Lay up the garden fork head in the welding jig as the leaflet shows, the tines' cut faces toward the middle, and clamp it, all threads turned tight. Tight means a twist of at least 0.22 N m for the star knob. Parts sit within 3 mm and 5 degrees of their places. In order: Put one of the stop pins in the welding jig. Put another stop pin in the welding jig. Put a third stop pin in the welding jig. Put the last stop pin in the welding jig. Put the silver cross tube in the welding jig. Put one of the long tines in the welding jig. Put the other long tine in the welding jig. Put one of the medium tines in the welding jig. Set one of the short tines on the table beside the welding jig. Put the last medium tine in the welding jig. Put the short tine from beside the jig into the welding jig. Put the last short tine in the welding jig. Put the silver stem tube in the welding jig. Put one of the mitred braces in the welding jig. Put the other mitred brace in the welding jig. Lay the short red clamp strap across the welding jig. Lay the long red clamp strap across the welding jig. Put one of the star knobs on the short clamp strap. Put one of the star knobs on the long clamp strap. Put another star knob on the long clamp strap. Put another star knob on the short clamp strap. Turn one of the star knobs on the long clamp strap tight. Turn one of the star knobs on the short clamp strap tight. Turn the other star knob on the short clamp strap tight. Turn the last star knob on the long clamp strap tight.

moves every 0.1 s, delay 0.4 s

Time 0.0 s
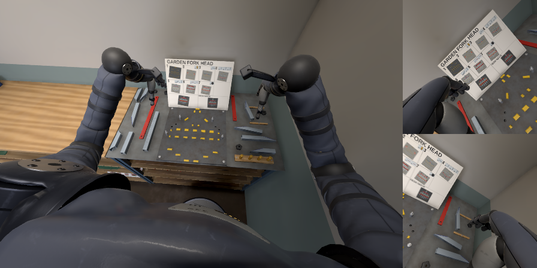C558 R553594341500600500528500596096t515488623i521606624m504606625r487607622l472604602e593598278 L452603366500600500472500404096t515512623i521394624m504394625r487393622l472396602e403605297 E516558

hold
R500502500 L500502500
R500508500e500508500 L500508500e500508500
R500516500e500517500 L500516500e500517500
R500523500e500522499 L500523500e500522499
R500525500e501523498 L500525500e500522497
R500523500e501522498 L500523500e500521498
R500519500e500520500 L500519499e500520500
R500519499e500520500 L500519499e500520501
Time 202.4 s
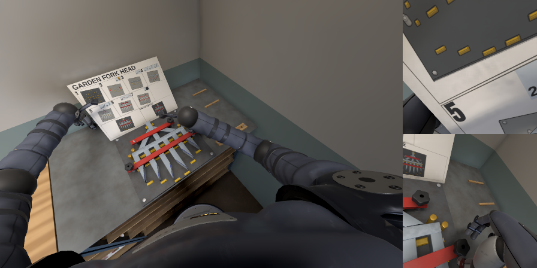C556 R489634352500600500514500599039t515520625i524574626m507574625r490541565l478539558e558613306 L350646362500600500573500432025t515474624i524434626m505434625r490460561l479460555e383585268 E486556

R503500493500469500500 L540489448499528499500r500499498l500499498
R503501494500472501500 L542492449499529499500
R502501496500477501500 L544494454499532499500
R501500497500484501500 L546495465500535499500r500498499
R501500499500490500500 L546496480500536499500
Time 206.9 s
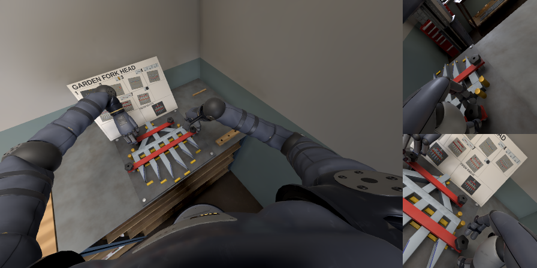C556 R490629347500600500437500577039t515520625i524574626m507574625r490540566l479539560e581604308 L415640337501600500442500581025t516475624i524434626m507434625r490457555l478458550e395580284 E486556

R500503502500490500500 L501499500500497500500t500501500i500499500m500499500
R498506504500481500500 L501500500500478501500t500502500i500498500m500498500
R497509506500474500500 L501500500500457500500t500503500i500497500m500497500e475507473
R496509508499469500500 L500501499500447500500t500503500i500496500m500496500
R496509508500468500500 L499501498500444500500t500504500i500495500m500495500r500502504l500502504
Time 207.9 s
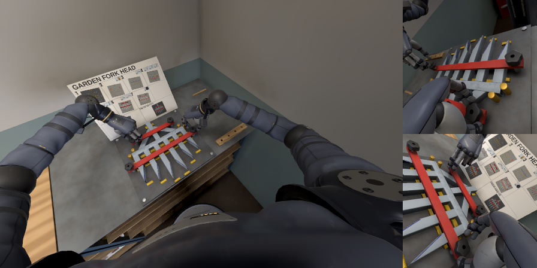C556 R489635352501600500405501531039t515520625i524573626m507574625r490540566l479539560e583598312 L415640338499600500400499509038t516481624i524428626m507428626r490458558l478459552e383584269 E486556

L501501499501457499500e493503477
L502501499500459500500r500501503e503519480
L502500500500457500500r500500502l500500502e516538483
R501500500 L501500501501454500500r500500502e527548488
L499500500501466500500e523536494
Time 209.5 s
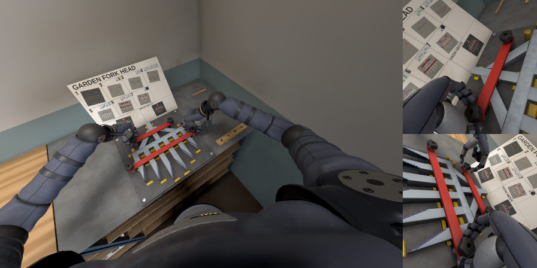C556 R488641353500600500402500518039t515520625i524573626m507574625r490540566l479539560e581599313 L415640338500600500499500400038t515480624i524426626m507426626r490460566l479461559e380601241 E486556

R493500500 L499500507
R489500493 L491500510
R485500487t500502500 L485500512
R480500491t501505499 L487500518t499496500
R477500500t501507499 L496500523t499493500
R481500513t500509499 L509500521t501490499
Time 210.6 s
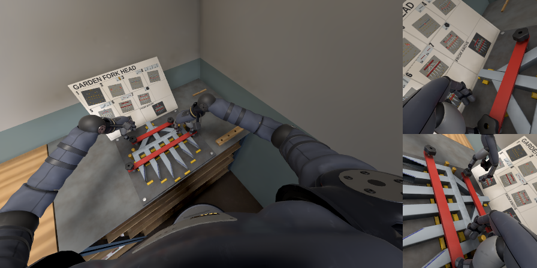C556 R478641351500600500402500518039t520519624i524573626m507574625r490540566l479539560e573601316 L411641348500600499499499400042t509484624i524426626m507426626r490460566l479461559e384601249 E486556

R517500486t500494501 L491500479t502508502
R508500480t502493501 L482500487500500500500t499507501
R497500478t505494501 L478500498t495506501
R487501480t507498501 L478500509t493503500
R479501489t508501500 L484500518t492499500
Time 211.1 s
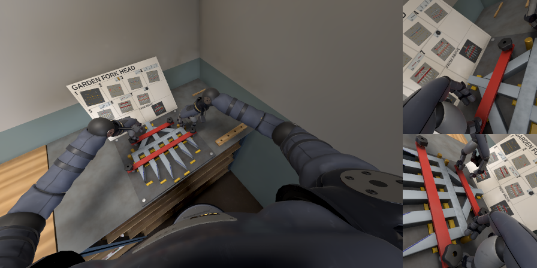C556 R483641358500600500402500518032t511527624i524573626m507574625r490540566l479539560e575599315 L419641343500600500499500400032t519473624i524426626m507426626r490460566l479461559e384603246 E486556

R475500501t507505500 L495500524t493494499
R481500514t503506499 L508500522t496490499
R491500521t500507499 L519499516t500489499
R504500522t496505499 L525499505t505489499
R515500520t494502500 L527499493t510492500
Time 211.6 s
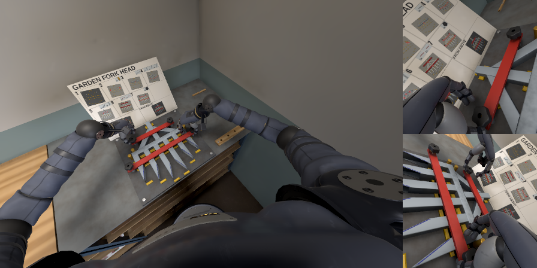C556 R481641349500600500402500518044t515514625i524573626m507574625r490540566l479539560e576601314 L410641343500600499499499400047t516489625i524426626m507426626r490460566l479461559e381601245 E486556

R523501511t492497501 L520501482
R526502499t492492502 L508502477t510508503
R520502486t496488502e522499493 L492502478t506512503
R510501478t499488502 L481502484t502514502
R497501477t503492501 L476501496t498513501
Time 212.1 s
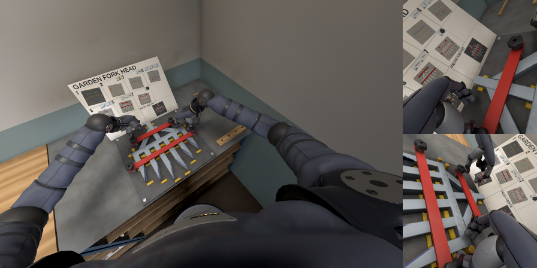C556 R479641357500600500402500519030t520529623i524573626m507574625r490540566l479539560e572599316 L418641348500600500498500400026t508468621i524426626m507426626r490460566l479461559e386603250 E486556

R486501480t505496500 L476501508t495510501
R479501491t505500500 L483501518t494504500
R478500503t503504500 L495500524t493497500
R484500514t501506500 L509500522t494492500
R491501521t498509499 L520499516t497487500
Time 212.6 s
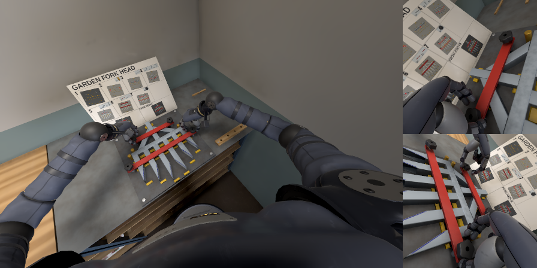C556 R485641352500600500402500518043t510516625i524573626m507574625r490540566l479539560e579600314 L414641340500600500499500400040t524482624i524426626m507426626r490460566l479461559e381602243 E486556

R503501524t494509499 L525499506t504485500
R516501522t492504499 L527500496t512485500
R526501512t492500500 L523500485t514490501e499503492
R529501500t494495500 L515502477t515501502e494500484
R522501487t497492501 L497503476t512511503
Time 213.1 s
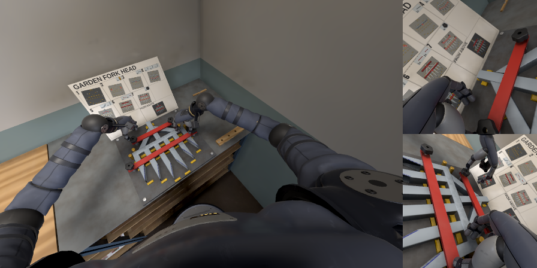C556 R476641353500600500402500519040t522519625i524573626m507574625r490540566l479539560e571600316 L413641349499600499499499400048t503490624i524426626m507426626r490460566l479461559e385602250 E486556

R509500478t500493501 L481503482t509515503
R495500478t501495501 L474502495t503516503
R484501482t503498501 L474502508t498514502
R479501493t504501500 L483501518t493507501
R477500503t505506500 L495500524t492499500
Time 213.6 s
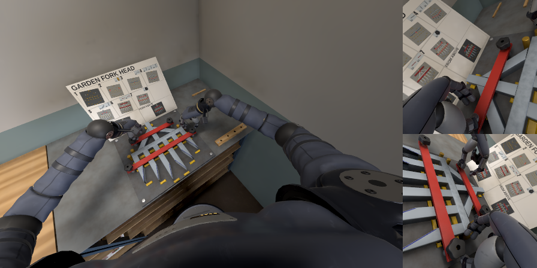C556 R485642356500600500402500518036t511523623i524573626m507574625r490540566l479539560e576599314 L418641341500600500498500400025t519466622i524426626m507426626r490460566l479461559e382603245 E486556

R482500514t503509499 L508500523t492491500
R490501522t499510499 L518500518t496483500
R503501525t496508499 L525500508t503479500
R516501523t494503500 L528500497t511477500
R525501513t494499500 L525500487t517478500
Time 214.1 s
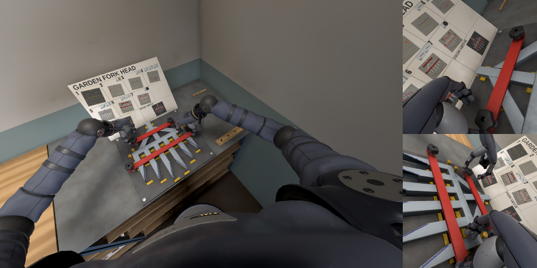C556 R479642350500600500402500518046t517512625i524573626m507574625r490540566l479539560e574601315 L410642345500600499499499400055t519497625i524426626m507426626r490460566l479461559e382601247 E486556

R529501501t495495501 L519500480t525484501
R524501487t497492501 L507500478t527499502
R515500477t501491502 L490501480t519513505
R499499473t503493501 L474502489t509519505
R490500474t504497501 L466503496t502521504
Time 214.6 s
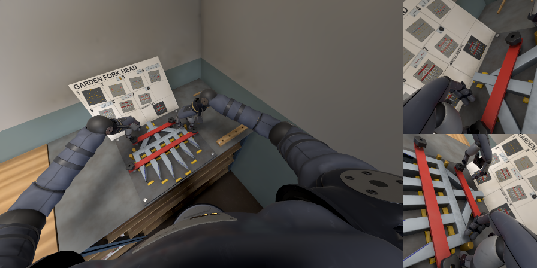C556 R481642358500600500402500518029t515529623i524573626m507574625r490540566l479539560e574599315 L417642346499600500498500400028t497469620i524426626m507426626r490460566l479461559e386603248 E486556

R500501483t502500500 L472504491t496521504
R514501495 L485504483t486514503
R519500510 L511501484t488504501
R519500521t501501500 L527499488t487497500
R511500529 L535500498t489495500i501503499
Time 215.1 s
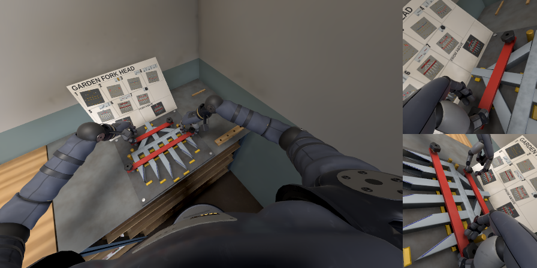C556 R484642348500600500402499518040t513519625i524573626m507574625r490540566l479539560e579601312 L411641340501600500498500400031t540473621i524426626m507426626r490460566l479461559e379601242 E486556

R503500532m498493499 L536501506t494495500i501512499
R494500522i498494499m499495499 L530500513i501514499m501504499
R487499509m500499500 L515499518i500505499m501508498
R487499502i500500499 L503499513i501500500m500502499
R491500500i500501500 L497500504i500498500
